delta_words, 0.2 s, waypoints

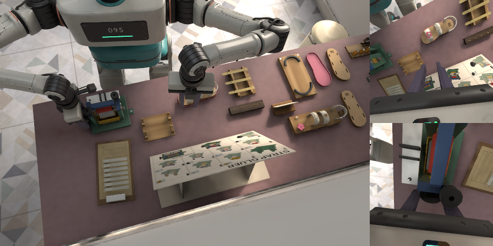R -347 968 356, 0 100 0, 25 0 -97, 54. L 45 816 362, 0 100 0, 100 0 -2, 32. Base. Camera 999, 4 94 33, 100 -4 0

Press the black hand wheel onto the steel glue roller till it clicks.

R left 1 near 1 ccw 1 close 10 L right 0 tipleft 1 B500500500
